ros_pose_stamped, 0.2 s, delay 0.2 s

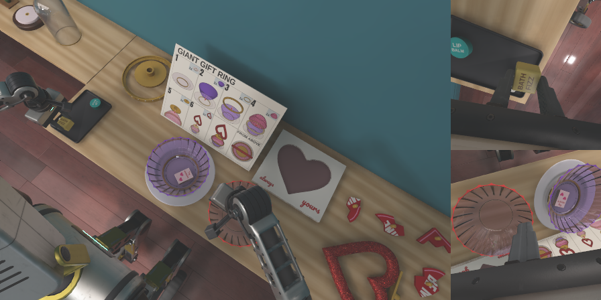R 355 -191 1033, 0 26 -97, -2 97 26, 0. L 295 430 906, 0 0 -100, -98 -18 0, 35. Base. Camera 242 -219 1741, 33 15 -93, 56 -83 6
right_pose: {position: {x: 0.3554, y: -0.1908, z: 1.0329}, orientation: {x: 0.008, y: -0.991, z: -0.131, w: 0.001}}
right_gripper: {position: 0.0000}
left_pose: {position: {x: 0.2952, y: 0.4305, z: 0.9060}, orientation: {x: 0.769, y: -0.640, z: 0.002, w: 0.001}}
left_gripper: {position: 0.0352}
base: {forward: 0.0000, left: 0.0000, turn_left: 0.000}

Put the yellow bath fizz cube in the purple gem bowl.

right_pose: {position: {x: 0.3557, y: -0.1907, z: 1.0330}, orientation: {x: 0.008, y: -0.991, z: -0.131, w: 0.001}}
left_pose: {position: {x: 0.3214, y: 0.3503, z: 0.9402}, orientation: {x: 0.723, y: -0.691, z: 0.000, w: 0.002}}
left_gripper: {position: 0.0333}
